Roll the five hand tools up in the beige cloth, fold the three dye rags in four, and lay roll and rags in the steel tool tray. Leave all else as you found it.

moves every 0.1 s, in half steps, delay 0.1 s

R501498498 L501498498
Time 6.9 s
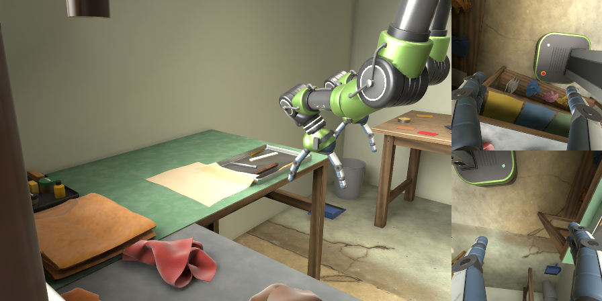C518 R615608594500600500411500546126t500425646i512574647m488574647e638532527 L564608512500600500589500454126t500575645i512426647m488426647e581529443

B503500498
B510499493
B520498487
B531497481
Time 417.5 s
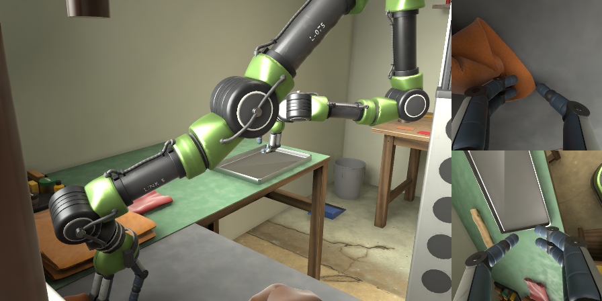C518 R531599572475587543544550425026t500478645i512521647m488521647e638560548 L447632410500600501563499578030t500525646i512477646m488477646e507537425

L505504503t500495500i500504501
Lt500496500i500504500m500505500
Lt500495500i500505500m500505500
Lt500495500i500505500m500505500
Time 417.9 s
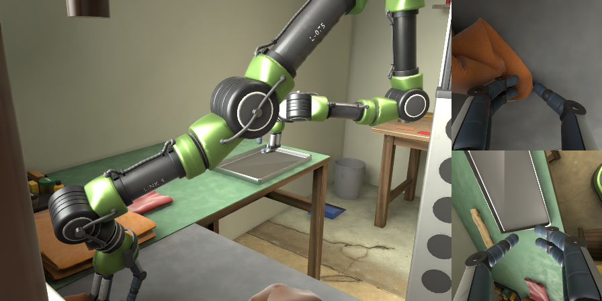C518 R530599572475587543545550426026t500478645i512521647m488521647e638560548 L447631409500600500563500578022t500519645i512480647m488479647e508537425

Lt500495500i500505500m500501500
Lt500495500i500501500
Lt500495500
Lt500495500
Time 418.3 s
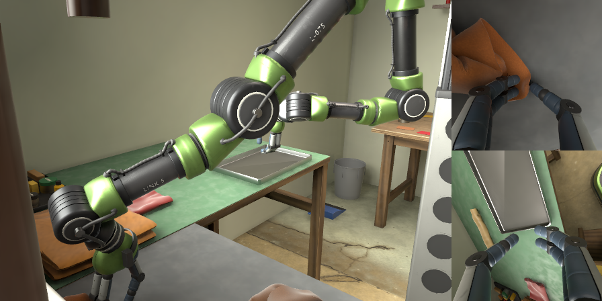C518 R530599571475587543545550426026t500478645i512521647m488521647e638560548 L447631409500600500563500578016t500513645i512480647m488480647e508537425

Lt500495500
Lt500495500m500501500
Lt500495500
Lt500495500i500501500
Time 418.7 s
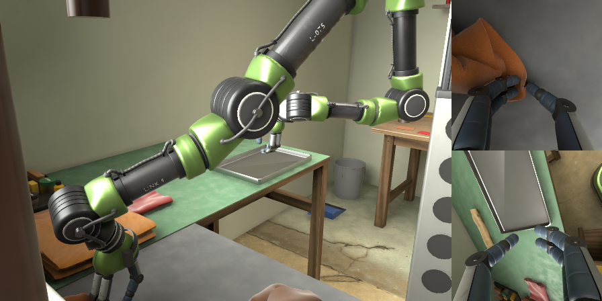C518 R530599572475587543545550425026t500478645i512521647m488521647e638560548 L447631409500600501563500578011t500507646i512480647m488479647e508537425

Lt500497499i500503499m500503499
Lt500492496i500509498m500509498
Lt500487492i500514496m500514496
Lt500486492i500515495m500515495
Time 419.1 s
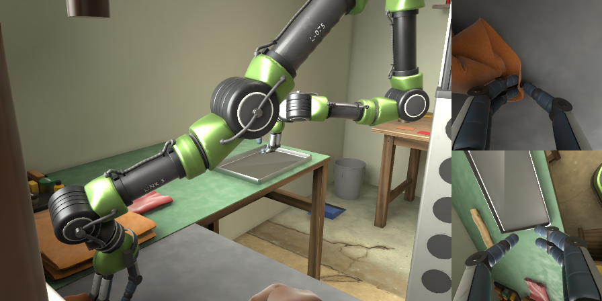C518 R530599572475587543545550425026t500478645i512521647m488521647e638560548 L447631410500600501563500578005t500502644i512480647m488480646e508537425

Lt500490494
hold
L507506505
hold
hold
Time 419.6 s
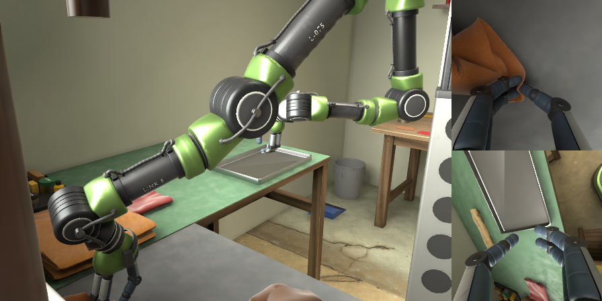C518 R530599572475587543544550425026t500478645i512521647m488521647e638560548 L447632410500600501563499578000t500497642i512484646m488482646e507537425

L507504505
hold
L507506505
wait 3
L505498503499500502500
L508498506499502502500
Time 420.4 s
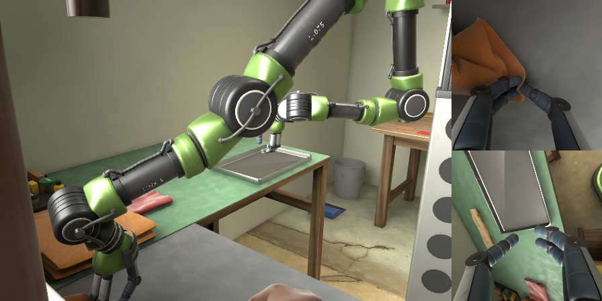C518 R531599572475587543544550425026t500478645i512521647m488521647e638560548 L447632410500600501563499578000t500497642i512484646m488482646e507536424

L510490507495504504500
L510482507492504509500
L509472508488506511500
L509466508485506514500
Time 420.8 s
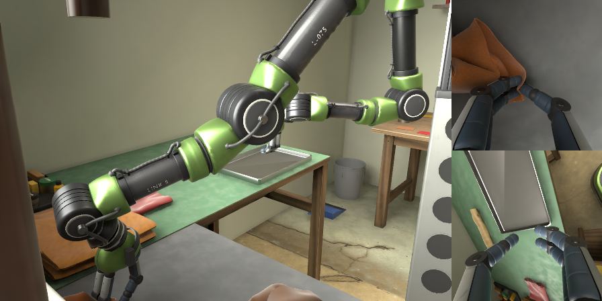C518 R530599572475587543545550425026t500478645i512521647m488521647e638560548 L448631410498600498564503577000t500497642i512485646m488482646e512541427

L508466506485506511500
L508470506485504511500
L507476505489504509500
L505482503493502507500
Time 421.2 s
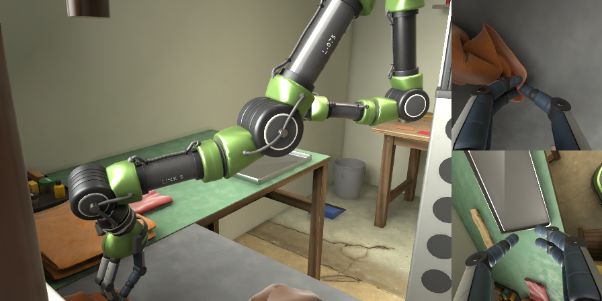C518 R531599572475587543544550425026t500478645i512521647m488521647e638560548 L449626411491599490566513574000t500497642i512485646m488482646e521548432

hold
hold
hold
hold
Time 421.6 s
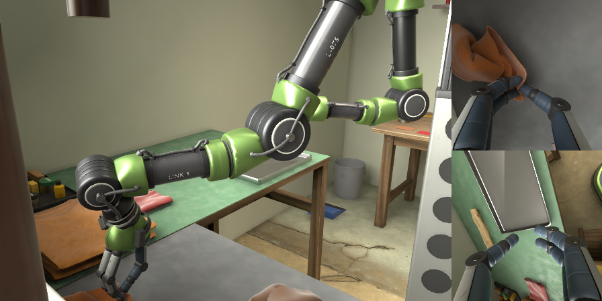C518 R530599572475587543545550425026t500478645i512521647m488521647e638560548 L449624411488598487566518573000t500497642i512485646m488482646e524550434

hold
R503490499e498492499 L503488502e502492501
R503476499e498476499 L503474502e502476501
R503456499e498460499 L502454501e502460501
R502440501e498450499 L503438499e502450501
R503434502e498446499 L503432499e502448501
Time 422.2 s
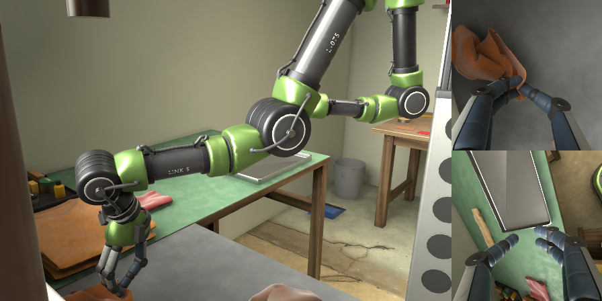C518 R530596571475587543545550426026t500478645i512521647m488521647e638557548 L449620411488598487566518573000t500497642i512485646m488482646e525548434

R503440502e498446499 L503438499e502446501
R504444501e498446499 L502442501e499446502
R503448499e497446501 L502446501e499446502
R502448501e497446501 L502448501e499446502
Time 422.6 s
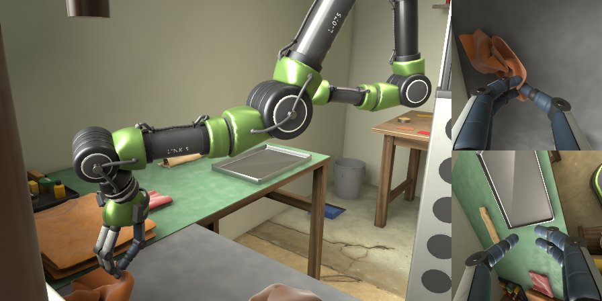C518 R530586572475587543544550425026t500478645i512521647m488521647e638548548 L449610411488598487566518573000t500497642i512485646m488482646e525539434

R502458501e498446499 L502456501e497446501
R502472501e498460499 Le497458501
hold
L504494501
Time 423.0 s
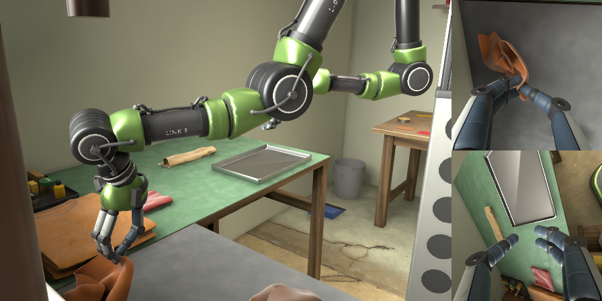C518 R530579572475587543544550425026t500478645i512521647m488521647e638540548 L449603411488598487566518573000t500497642i512485646m488482646e524530434

hold
hold
hold
R508502498498502503500t500496500i500504500m500503500 L504492505497504505500
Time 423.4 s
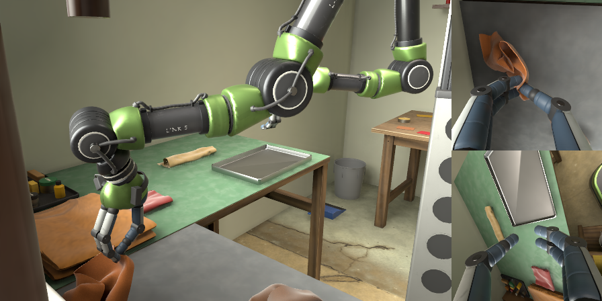C518 R530578571475587543545550425026t500478645i512521647m488521647e638539548 L449602411488598487566518573000t500497642i512485646m488482646e524529434

R514504497495502507500t500493500i500507500m500507500 L508484510493508507500
R523510494490502510500 L514470522487514515500
R530514492487504515500 L522456532484518520500
R537520489485504519500 L526446540479524527500
